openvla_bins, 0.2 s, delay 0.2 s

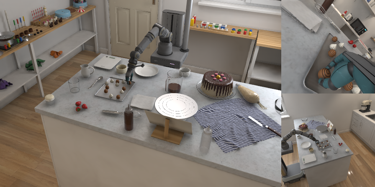R -89 -87 2135, -1 82 57, -52 48 -71, 13, tips 13 21 104, 13 56 105, 5 37 55. Base. Camera 1162, 1 -82 -57

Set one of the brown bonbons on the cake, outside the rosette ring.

138 103 111 128 124 126 0 128 128 128 128 128 128 128 128 128 128 128 128
